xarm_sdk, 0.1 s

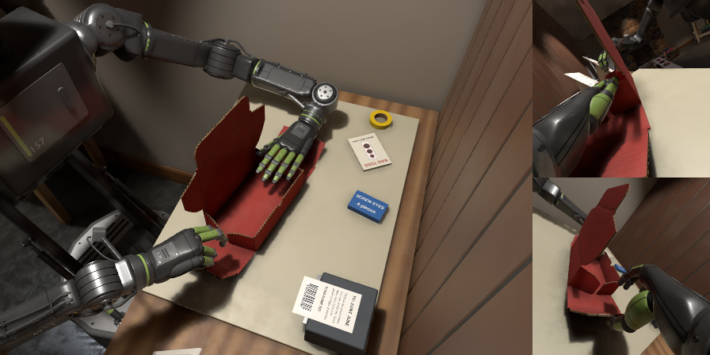R 472 -12 95, 21 45 -87, 36 79 49, 61, tips 15 9 124, 24 85 125, 7 85 125, -10 40 66, -22 39 59. L 445 291 4, -11 -55 -83, -8 83 -55, 27, tips 51 -106 73, 27 -144 97, 4 -153 102, -18 -144 97, -40 -123 83. Base. Camera 809 -256 895, -34 47 -81, 84 54 -3
right.set_servo_cartesian([471.9, -12.3, 94.5, 150.5, 0.0, 155.3])
right.set_gripper_position(540)
right.move_thumb(14.9, 8.6, 124.4)
right.move_index(23.6, 84.5, 125.0)
right.move_middle(6.5, 84.6, 125.5)
right.move_ring(-10.0, 40.2, 66.4)
right.move_little(-21.7, 39.1, 59.3)
left.set_servo_cartesian([445.0, 290.6, 4.5, -146.5, -7.8, -179.6])
left.set_gripper_position(237)
left.move_thumb(50.9, -106.4, 72.7)
left.move_index(26.6, -143.5, 97.0)
left.move_middle(4.1, -152.8, 102.2)
left.move_ring(-18.0, -144.5, 97.3)
left.move_little(-39.9, -123.2, 82.6)
base.move(0.0, 0.0, 0.0)

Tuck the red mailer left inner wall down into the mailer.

right.set_servo_cartesian([472.7, 13.4, 118.0, 150.5, 0.0, 160.3])
right.set_gripper_position(532)
right.move_thumb(15.0, 9.5, 124.5)
right.move_index(23.6, 84.6, 125.0)
right.move_middle(6.5, 84.8, 125.5)
right.move_ring(-10.1, 40.0, 66.2)
right.move_little(-20.9, 39.2, 59.8)
left.set_servo_cartesian([443.0, 290.2, -7.5, -147.5, -9.2, -179.5])
left.set_gripper_position(270)
left.move_thumb(50.9, -102.4, 77.7)
left.move_index(26.8, -143.4, 97.2)
left.move_middle(4.2, -152.5, 102.4)
left.move_ring(-17.9, -144.3, 97.5)
left.move_little(-40.9, -120.2, 87.5)
base.move(0.0, 0.1, 0.0)
